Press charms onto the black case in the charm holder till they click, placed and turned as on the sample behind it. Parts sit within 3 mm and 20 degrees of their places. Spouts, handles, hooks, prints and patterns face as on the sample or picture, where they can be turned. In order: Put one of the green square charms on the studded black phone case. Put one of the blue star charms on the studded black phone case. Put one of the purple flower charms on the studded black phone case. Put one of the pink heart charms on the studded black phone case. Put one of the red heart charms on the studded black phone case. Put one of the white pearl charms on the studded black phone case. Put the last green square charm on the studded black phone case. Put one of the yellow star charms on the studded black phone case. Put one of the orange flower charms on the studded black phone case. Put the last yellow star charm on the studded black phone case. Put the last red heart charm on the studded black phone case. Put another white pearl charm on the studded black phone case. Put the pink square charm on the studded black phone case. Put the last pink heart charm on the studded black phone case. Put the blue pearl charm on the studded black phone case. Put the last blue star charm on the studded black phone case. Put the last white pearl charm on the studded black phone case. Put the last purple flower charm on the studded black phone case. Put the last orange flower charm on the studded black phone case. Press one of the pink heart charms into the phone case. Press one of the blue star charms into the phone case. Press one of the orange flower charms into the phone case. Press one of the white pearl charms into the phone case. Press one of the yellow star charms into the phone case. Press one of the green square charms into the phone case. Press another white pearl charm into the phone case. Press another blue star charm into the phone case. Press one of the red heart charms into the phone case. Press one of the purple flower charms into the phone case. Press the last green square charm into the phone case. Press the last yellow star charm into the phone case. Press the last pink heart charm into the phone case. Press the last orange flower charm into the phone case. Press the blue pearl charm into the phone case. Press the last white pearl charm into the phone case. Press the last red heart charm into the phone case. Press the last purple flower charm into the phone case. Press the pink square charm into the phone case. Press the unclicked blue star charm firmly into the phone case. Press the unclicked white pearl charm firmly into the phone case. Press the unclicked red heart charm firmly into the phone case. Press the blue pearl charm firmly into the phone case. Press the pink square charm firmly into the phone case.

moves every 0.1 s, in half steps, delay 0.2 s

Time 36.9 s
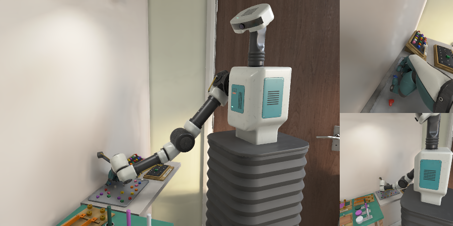C511 R423653563454588512520496598011t518529606i518566608m506543574r490540566l479539560e516589542

hold
hold
R504496498
hold
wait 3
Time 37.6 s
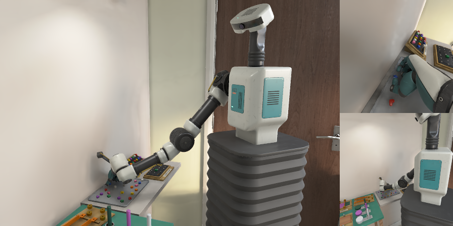C511 R423653563455588513520496598011t518529606i518566608m506543574r490540566l479539560e515588542

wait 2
R502502499
R502506499500502500500
R502508499500504500500
R501506497500504500500
hold
R502500499
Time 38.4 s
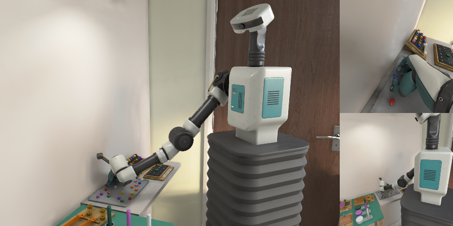C511 R422655563455588513521496598011t518529606i518566608m506543574r490540566l479539560e513587541

hold
hold
hold
Rt500505500i500495500
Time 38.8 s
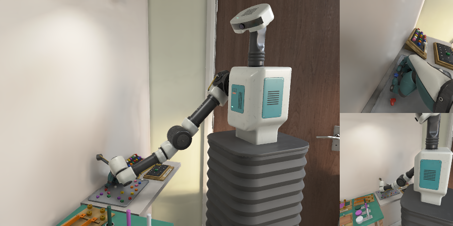C511 R422656563455588514522496597011t518528606i518566608m506543574r490540566l479539560e512585541

hold
Ri501495500
Ri501495500
Rt500501500i501495500
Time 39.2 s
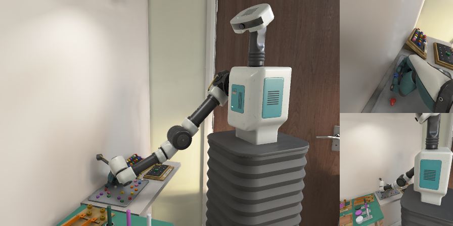C511 R422656563455588514522496597006t518532606i518562608m506543574r490540566l479539560e512585541

Rt500497500i500499500
Rt500499499i500499499m500500499r500500499l500500499
Rm500500497r500500497l500500498
Rt500503499i500497499l501500497
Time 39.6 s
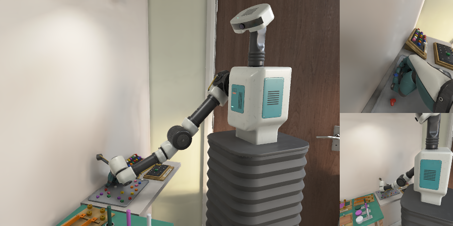C511 R422656563455588514522496597003t518532607i519559608m506543574r490540566l479539560e512585541

Rm500500497r500500497l501501498
Rr500501498l501501498
Rl500501499
Rt500501499m500500499
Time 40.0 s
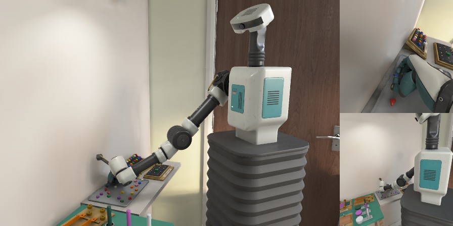C511 R422656563455588514522496597003t518532606i518558608m506543571r490540563l479539557e512585541

hold
hold
R504492498
R504490498
